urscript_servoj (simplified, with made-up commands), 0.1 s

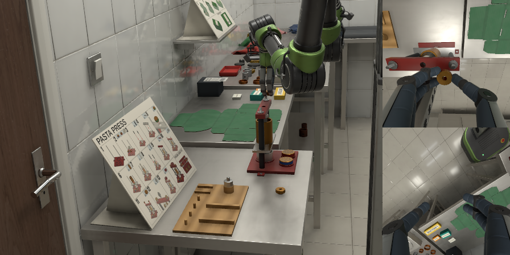R joints 88 9 117 -20 -91 -153, 62 -679 1110, 0 0 -100, 51 86 0, 64, tips 0 -41 145, 12 40 147, -12 40 147. L joints -64 13 97 20 -77 150, 273 -256 1030, -1 3 -100, -10 -99 -3, 19, tips 0 17 144, 12 -19 147, -12 -19 146. Torso joints 787. Base. Camera 37 1556 1522, 26 -91 -32, -96 -26 -7
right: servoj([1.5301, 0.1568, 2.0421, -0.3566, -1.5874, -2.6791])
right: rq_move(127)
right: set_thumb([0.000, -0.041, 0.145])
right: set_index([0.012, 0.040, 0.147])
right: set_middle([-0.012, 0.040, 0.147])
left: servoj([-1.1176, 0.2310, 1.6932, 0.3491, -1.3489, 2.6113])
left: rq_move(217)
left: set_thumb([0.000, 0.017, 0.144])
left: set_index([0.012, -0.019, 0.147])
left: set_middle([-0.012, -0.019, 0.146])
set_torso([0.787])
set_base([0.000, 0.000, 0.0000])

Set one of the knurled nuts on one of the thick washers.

right: servoj([1.5303, 0.1564, 2.0432, -0.3566, -1.5880, -2.6795])
right: rq_move(126)
right: set_thumb([0.000, -0.041, 0.146])
left: servoj([-1.1152, 0.2538, 1.6587, 0.2985, -1.2722, 2.7027])
left: rq_move(247)
left: set_thumb([0.000, -0.009, 0.131])
left: set_index([0.012, 0.006, 0.136])
left: set_middle([-0.012, 0.003, 0.136])
set_base([0.000, 0.000, -0.0002])
